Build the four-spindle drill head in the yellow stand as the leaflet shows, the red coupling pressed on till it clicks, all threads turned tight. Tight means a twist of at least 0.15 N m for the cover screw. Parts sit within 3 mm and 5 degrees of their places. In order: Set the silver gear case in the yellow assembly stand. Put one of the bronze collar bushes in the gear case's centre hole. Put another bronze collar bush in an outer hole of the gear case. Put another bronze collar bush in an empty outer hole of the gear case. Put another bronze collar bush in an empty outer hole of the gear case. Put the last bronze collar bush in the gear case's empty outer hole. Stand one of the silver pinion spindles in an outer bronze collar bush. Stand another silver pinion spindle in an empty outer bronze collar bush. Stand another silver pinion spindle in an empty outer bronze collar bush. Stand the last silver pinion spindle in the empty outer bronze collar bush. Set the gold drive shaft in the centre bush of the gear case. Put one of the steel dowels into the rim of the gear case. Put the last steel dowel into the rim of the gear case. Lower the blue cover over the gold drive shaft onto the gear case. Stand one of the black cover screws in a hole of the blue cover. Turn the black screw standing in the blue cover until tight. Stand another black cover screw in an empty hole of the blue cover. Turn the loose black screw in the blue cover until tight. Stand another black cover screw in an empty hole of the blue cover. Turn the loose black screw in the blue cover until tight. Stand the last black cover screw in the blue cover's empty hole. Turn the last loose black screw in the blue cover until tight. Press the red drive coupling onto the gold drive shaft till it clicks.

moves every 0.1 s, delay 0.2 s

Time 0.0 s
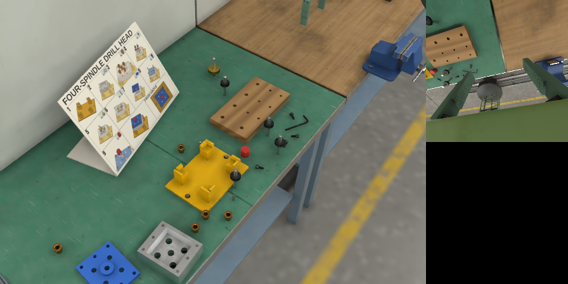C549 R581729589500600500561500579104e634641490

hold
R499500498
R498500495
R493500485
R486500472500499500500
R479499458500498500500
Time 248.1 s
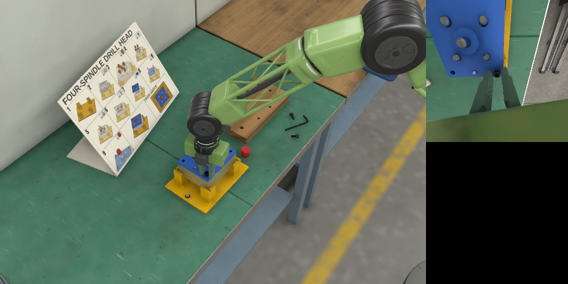C549 R495774457500600500597500475018e587641445

R500500500500461500500
R500500500500461500500
R500500500500461500500
R500500500500461500500
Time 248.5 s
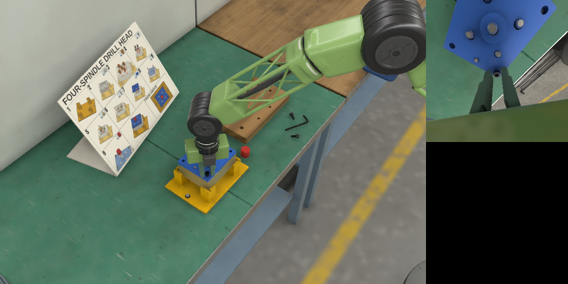C549 R495774457500600500594500534018e587641445

R500500500500461500500
R500500500500461500500
R500500500500461500500
R500500500500461499500
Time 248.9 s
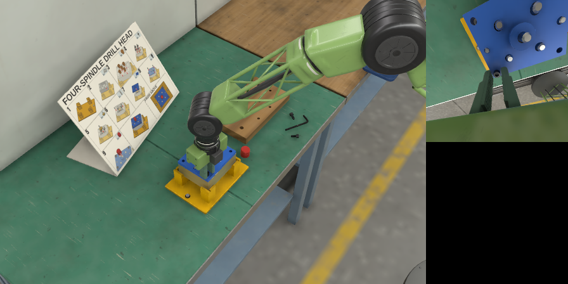C549 R495774457500600500558500581018e587641445

R500500500500461499500
R500501500500460500500
R500500500500460500500
R500500500500461500500
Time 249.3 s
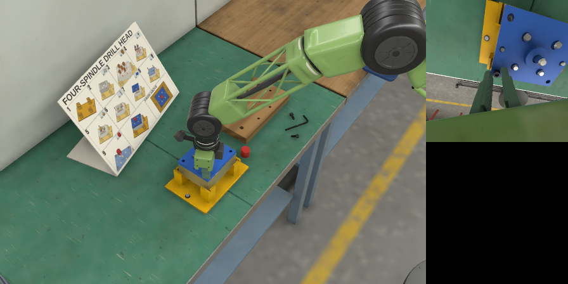C549 R495774457500600500510500600018e587642445

R500500500500461500500
R500500500500461500500
R500500500500461500500
R500500500500461500500
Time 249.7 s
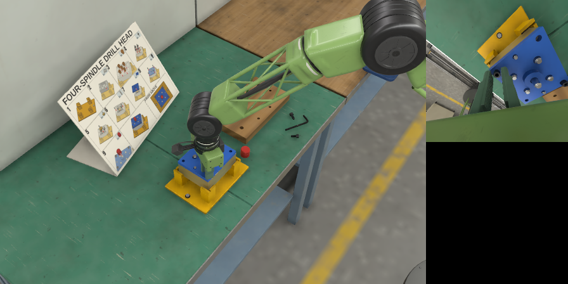C549 R495774457500600500444500583018e587641445

R500500500500461500500
R500500500500461500500
R500500500500461500500
R500500500500461500500
